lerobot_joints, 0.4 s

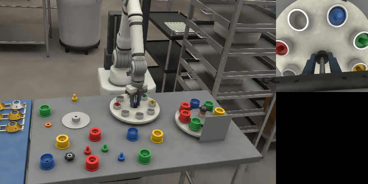R joints -3 8 137 0 35 -21, 395 20 46, 0 0 -100, -41 91 0, 31. Torso joints 470. Base. Camera 1642 -316 912, -82 23 -52, 21 97 10
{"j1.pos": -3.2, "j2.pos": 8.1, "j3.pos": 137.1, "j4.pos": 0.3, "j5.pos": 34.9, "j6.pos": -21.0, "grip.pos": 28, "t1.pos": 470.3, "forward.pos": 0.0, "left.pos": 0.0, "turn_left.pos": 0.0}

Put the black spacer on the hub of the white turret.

{"j1.pos": -3.3, "j2.pos": 7.9, "j3.pos": 137.2, "j4.pos": 0.2, "j5.pos": 34.8, "j6.pos": -20.9, "grip.pos": 49, "t1.pos": 470.1, "forward.pos": 0.2, "left.pos": 0.0, "turn_left.pos": 0.0}
